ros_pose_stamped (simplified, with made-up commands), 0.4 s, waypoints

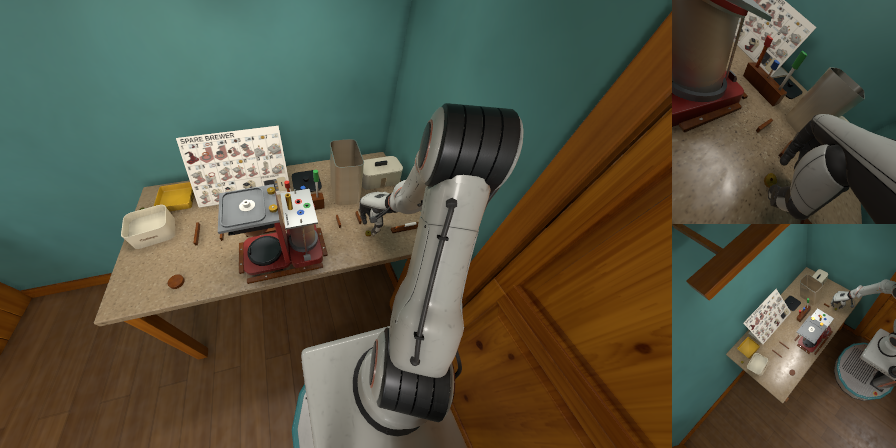R 593 -142 61, -1 0 -100, 97 26 -1, 22, tips 21 36 176, 22 96 178, 9 62 106, -14 57 94, -31 55 84. Base. Camera 16 137 827, 62 -15 -77, -24 -97 0
pose: {position: {x: 0.5931, y: -0.1421, z: 0.0613}, orientation: {x: -0.609, y: -0.793, z: 0.003, w: 0.006}}
gripper: {position: 0.0222}
thumb: {thumb_x: 0.0209, thumb_y: 0.0356, thumb_z: 0.1764}
index: {index_x: 0.0218, index_y: 0.0965, index_z: 0.1778}
middle: {middle_x: 0.0086, middle_y: 0.0616, middle_z: 0.1059}
ring: {ring_x: -0.0139, ring_y: 0.0569, ring_z: 0.0939}
little: {little_x: -0.0307, little_y: 0.0550, little_z: 0.0844}
base: {forward: 0.0000, left: 0.0000, turn_left: 0.000}

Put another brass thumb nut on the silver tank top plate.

pose: {position: {x: 0.5931, y: -0.1424, z: 0.0217}, orientation: {x: -0.609, y: -0.793, z: 0.003, w: 0.006}}
gripper: {position: 0.0223}
thumb: {thumb_x: 0.0211, thumb_y: 0.0355, thumb_z: 0.1765}
index: {index_x: 0.0209, index_y: 0.0969, index_z: 0.1778}
middle: {middle_x: 0.0084, middle_y: 0.0615, middle_z: 0.1059}
ring: {ring_x: -0.0140, ring_y: 0.0571, ring_z: 0.0943}
little: {little_x: -0.0304, little_y: 0.0550, little_z: 0.0845}
base: {forward: 0.0000, left: 0.0002, turn_left: 0.000}
